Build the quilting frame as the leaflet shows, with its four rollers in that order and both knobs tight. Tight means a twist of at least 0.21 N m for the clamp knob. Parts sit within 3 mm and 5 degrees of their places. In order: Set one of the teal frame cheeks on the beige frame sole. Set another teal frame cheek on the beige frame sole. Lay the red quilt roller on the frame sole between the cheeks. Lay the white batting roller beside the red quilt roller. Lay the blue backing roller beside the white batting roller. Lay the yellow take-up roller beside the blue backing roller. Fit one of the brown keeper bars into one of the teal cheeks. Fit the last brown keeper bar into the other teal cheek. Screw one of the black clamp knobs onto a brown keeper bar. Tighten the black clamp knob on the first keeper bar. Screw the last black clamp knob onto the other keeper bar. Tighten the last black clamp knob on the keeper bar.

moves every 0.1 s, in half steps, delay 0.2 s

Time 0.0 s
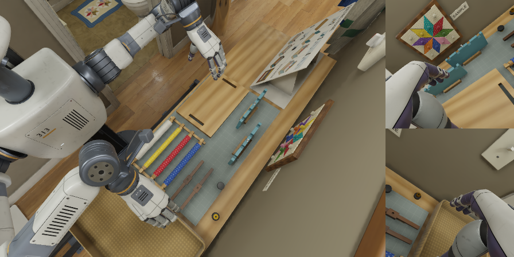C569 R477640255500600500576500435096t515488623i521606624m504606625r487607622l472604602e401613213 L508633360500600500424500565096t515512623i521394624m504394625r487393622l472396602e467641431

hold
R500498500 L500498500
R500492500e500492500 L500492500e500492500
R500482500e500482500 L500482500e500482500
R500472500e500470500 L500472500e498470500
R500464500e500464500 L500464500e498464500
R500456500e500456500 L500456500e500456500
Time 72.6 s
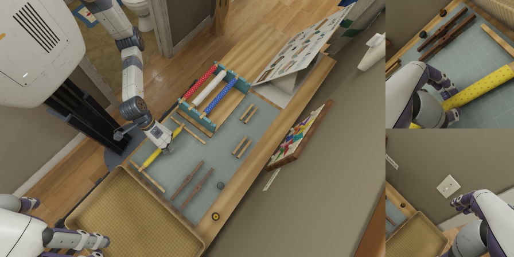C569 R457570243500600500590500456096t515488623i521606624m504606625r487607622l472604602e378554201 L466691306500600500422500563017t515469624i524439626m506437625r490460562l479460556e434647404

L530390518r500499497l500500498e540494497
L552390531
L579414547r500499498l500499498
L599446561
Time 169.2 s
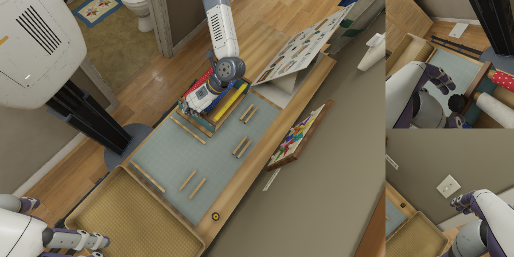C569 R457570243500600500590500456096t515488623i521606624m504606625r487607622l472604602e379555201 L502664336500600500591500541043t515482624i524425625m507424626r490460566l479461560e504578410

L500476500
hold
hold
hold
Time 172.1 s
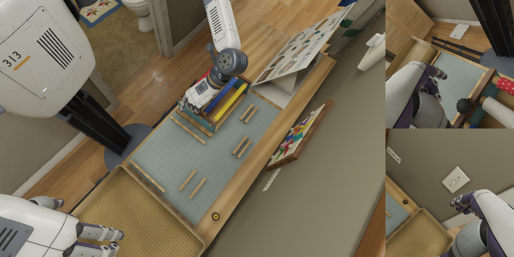C569 R457585243500600500590500456096t515488623i521606624m504606625r487607622l472604602e378569201 L502657336500600500591500541073t515512623i515394623m506456574r490460566l479461560e503581415

R500520500e500520500 L500502500e500512502
R500512500e500512500 Le502508500
hold
hold
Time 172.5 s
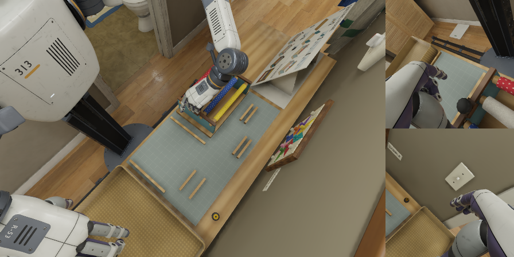C569 R457591243500600500590500456096t515488623i521606624m504606625r487607622l472604602e378575201 L502658336500600500591500541073t515512623i515394623m506456574r490460566l479461560e502585416

R500500500
hold
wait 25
L504504478t500492502i499508502
L507508454500498500500t500483502i499518502
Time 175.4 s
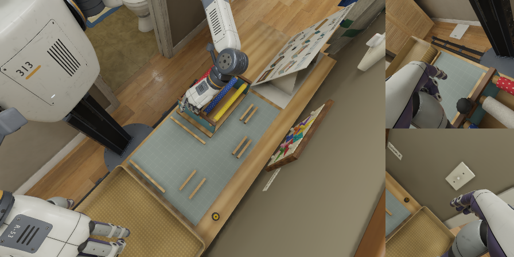C569 R457591243500600500590500456096t515488623i521606624m504606625r487607622l472604602e378575201 L502658336500600500591500541073t515512623i515394623m506456574r490460566l479461560e502585416

L511520424496492498500t500484501i500517501
L515532402490486494500t500489500i500512500
L516540388484480490500t500490500i500511500e515522430
L516542380482474488500t500487500i500512500
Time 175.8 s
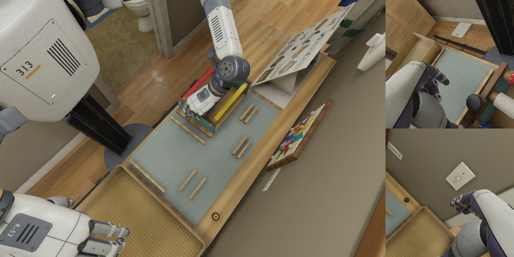C569 R457591243500600500590500456096t515488623i521606624m504606625r487607622l472604602e378575201 L503660325501600498590500544047t515496625i515412625m506456574r490460566l479461560e506588405

L516542376480470486500t500497500i500502500
L516542374478468484500t500488499i501511499m500500498r500499498l500500498
L518542376478468482500t500498500i500503500m501500500r500499500l501500500e501522426
L518542376480468480500t500497500m500500501
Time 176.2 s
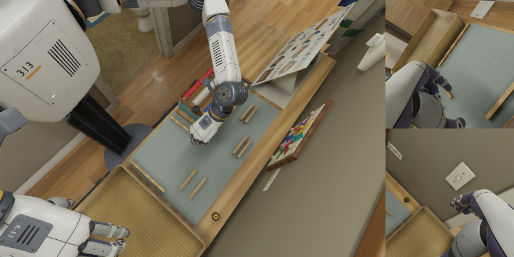C569 R457591243500600500590500456096t515488623i521606624m504606625r487607622l472604602e379575201 L507669301510599487580500559033t515487625i515421625m506456574r490460566l479461560e507594391

L516544376482466480500t501495499i501505499m500500501r500501500
L514544374482466478500t500499500i500499500r500501500
L516544372482468478500e476504380
L516542374484470478500e464502375
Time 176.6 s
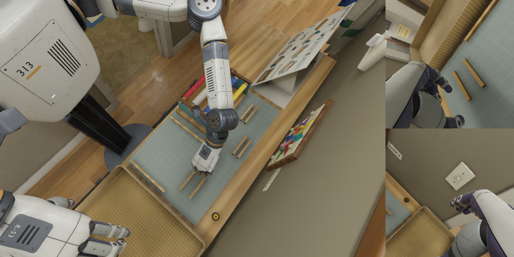C569 R457591243500600500590500456096t515488623i521606624m504606625r487607622l472604602e379575201 L511676278523595480567499574025t515481624i515426625m506456574r490459566l479461560e507597378

L516540380486474480500t500501500e454520381
L512536392490478482500e447540399
L511532418492484486500e451548427
L509524442494490492500e459548451
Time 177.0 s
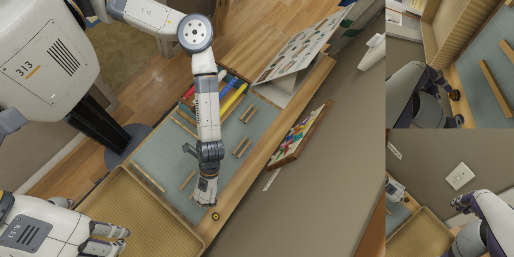C569 R457591243500600500590500456096t515488623i521606624m504606625r487607622l472604602e378575201 L515686250542588477549499587026t515481624i515425625m506456574r490460566l479461560e497603349

L508516472e476532476
Le492512488
hold
L500502500500500498500
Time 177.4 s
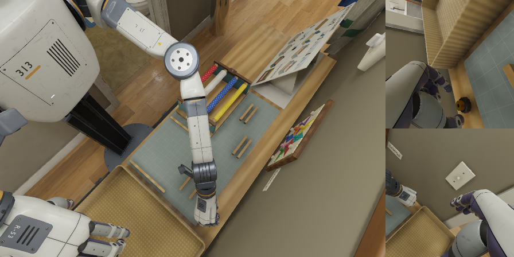C569 R457591243500600500590500456096t515488623i521606624m504606625r487607622l472604602e378575201 L516690240547585478543500590026t515481624i515425625m506456574r490460566l479461560e492609343

hold
hold
hold
L502504502498498492500e500496502
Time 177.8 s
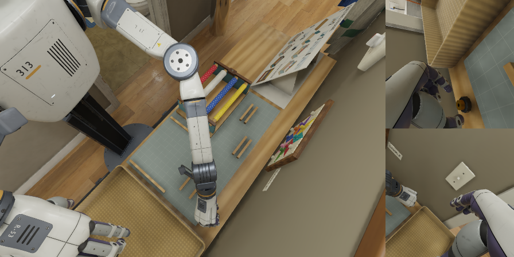C569 R457591243500600500590500456096t515488623i521606624m504606625r487607622l472604602e378575201 L516690240548585477543500590026t515481624i515425625m506456574r490460566l479461560e492609342

L500508502494500488500
L496510502492500484500
L492512502490502482500
L494512500488500476500
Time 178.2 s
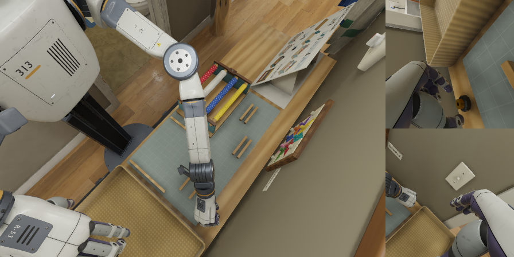C569 R457591243500600500590500456096t515488623i521606624m504606625r487607622l472604602e378575201 L517691240552582476543499590026t515481624i515425625m506456574r490460566l479461560e492608342

L500512500488500474500
L504514500486500472500e469598540
L508516498486500472500e458594531
L512522500490498474500
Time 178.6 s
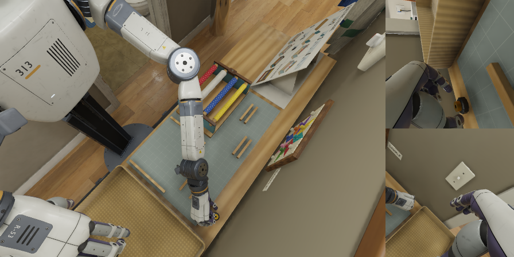C569 R457591243500600500590500456096t515488623i521606624m504606625r487607622l472604602e378575201 L516693240564570469543500590026t515482624i515425625m506456574r490460566l479461560e489626351

L514522496494500484500
L512520494
L508510496
L502504498
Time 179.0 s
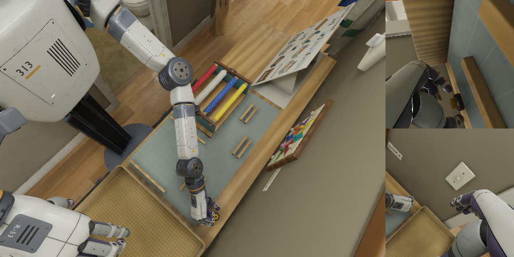C569 R457591243500600500590500456096t515488623i521606624m504606625r487607622l472604602e378575201 L519697240573559466543500590026t515482624i515425625m506456574r490460566l479461560e482636352

hold
hold
Lt500497500i500502500
Lt500495500i500505500
Lt500495500
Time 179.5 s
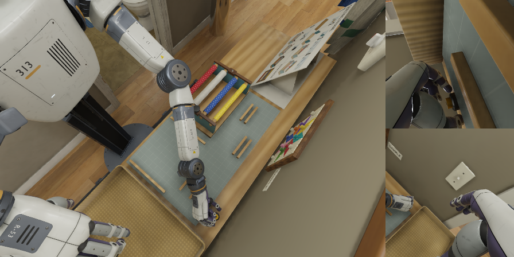C569 R457591243500600500590500456096t515488623i521606624m504606625r487607622l472604602e378575201 L519697239573559465543500590026t515481624i515425625m506456574r490460566l479461560e482636352

Lt500495500i500505500
Lt500496500i500505500
Lt500496500i500505500
Lt500496500i500505500
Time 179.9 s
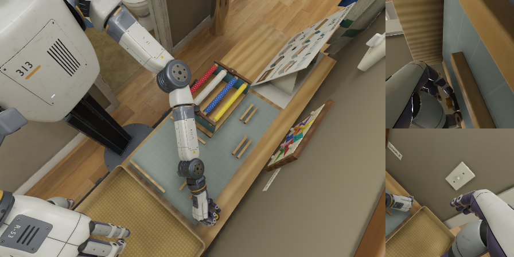C569 R457591243500600500590500456096t515488623i521606624m504606625r487607622l472604602e378575201 L519697239573559465543500590019t515476624i515429625m506456574r490460566l479461560e482636352

Lt500498499i500502499
Lt500494498i500506498m500500499r500499499l500500499
Lt501490497i501510497m500500497r500500497l500500497
Lt501489497i501511497
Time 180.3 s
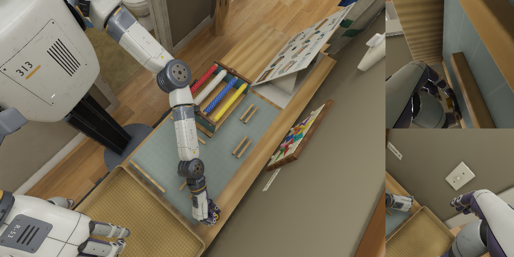C569 R457591243500600500590500456096t515488623i521606624m504606625r487607622l472604602e378575201 L519697239573559465543500590015t515474624i515433625m506456574r490460566l479461559e482636352

L504490508502496504500m500500497r500500497l501500497
L510478518504490512500m500500497r500500497l501500497
L521470538510478530500m500500497
L529470556517466548500m500500497r500500497l500500498
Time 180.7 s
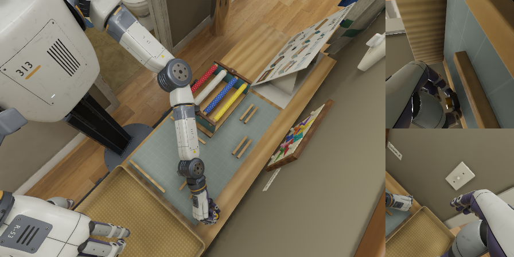C569 R457591243500600500590500456096t515488623i521606624m504606625r487607622l472604602e378575201 L520696240573560467541500591013t515473624i515433625m506456570r491460562l479461556e483636352

L535470566519458562500
L533474566515454568500m500500497r499500497l500500498
L533476564509452572500
L535478564503452574500m500500497r500499498l500499498
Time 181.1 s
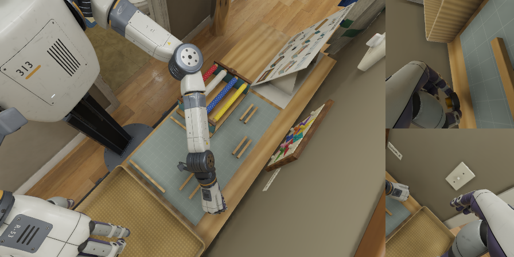C569 R457591243500600500590500456096t515488623i521606624m504606625r487607622l472604602e378575201 L525691254549587492514501599013t515473624i515433625m506456567r491460559l479461553e494621357

L537480563497454572500
L537482565491454570500
L535484569485452570500t500491498m500499499r499498499l500499499
L535488573481452568500
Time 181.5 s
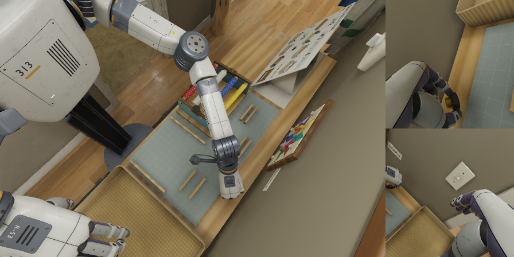C569 R457591243500600500590500456096t515488623i521606624m504606625r487607622l472604602e378575201 L531687267501600499481501598013t515473624i515433625m506456564r491459557l479460552e498620365

L535494577475454564500
L535504579473458558500e493534572
L529518568477468542500e489532554
L519530544486482524500
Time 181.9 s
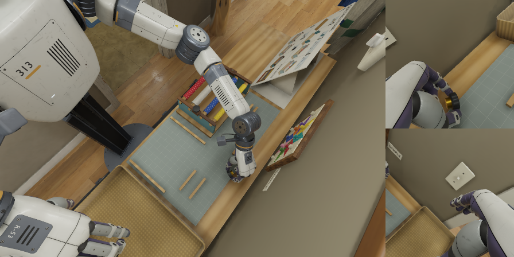C569 R457591243500600500590500456096t515488623i521606624m504606625r487607622l472604602e378575201 L536685281461589477451500587014t515473624i515433625m506455563r490458556l478459551e498626379

L506528520494492510500
hold
hold
hold
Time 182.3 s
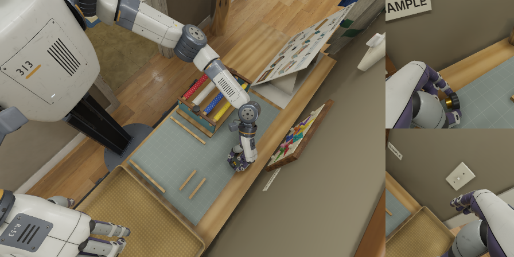C569 R457591244500600500590500456096t515488623i521606624m504606625r487607622l472604602e378575201 L538690287453582468443500582014t515473624i515433625m506455563r490458556l478459551e496629382

hold
L502500500502500496500
L500500498506500492500
L500502498510502486500
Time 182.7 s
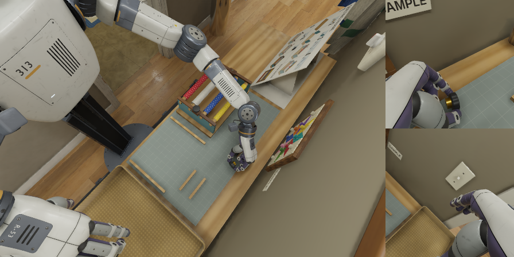C569 R457591243500600500590500456096t515488623i521606624m504606625r487607622l472604602e378575201 L538690287454583468443500582014t515473624i515433625m506455563r490458556l478459551e496630382

L498502500512502484500
L500500500512500482500
L498500498510500482500
L498504498510500486500
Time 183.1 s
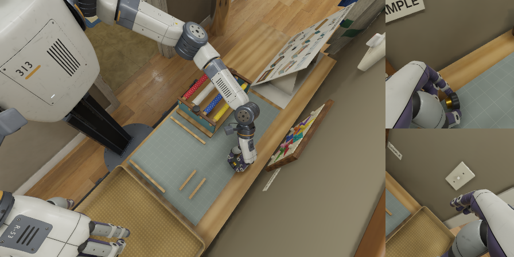C569 R457591243500600500590500456096t515488623i521606624m504606625r487607622l472604602e378575201 L539690287463590475444500583014t515473624i515433625m506455563r490458556l478459551e497627384

L500508500506500492500
L502510500
L500512500
L500508500
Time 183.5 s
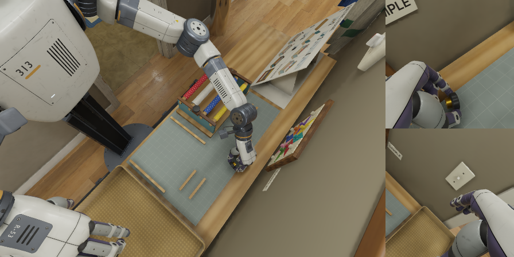C569 R457591243500600500590500456096t515488623i521606624m504606625r487607622l472604602e378575201 L539692287470593479444500583014t515473624i515433625m506455563r490458556l478459551e498626384

L500508500
L498506500
hold
hold
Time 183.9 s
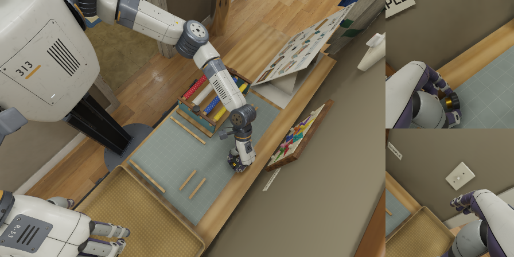C569 R457591243500600500590500456096t515488623i521606624m504606625r487607622l472604602e378575201 L539693287469593479444500583014t515473624i515433625m506455563r490458556l478459551e497627384

Lt500491498i502510498r500499500l500499500
Lt500496499i501504499
Lt500501500i500499500r500501500l500501500
Lt500503500i499497500r500501500l500501500
Lt500504500i499496500
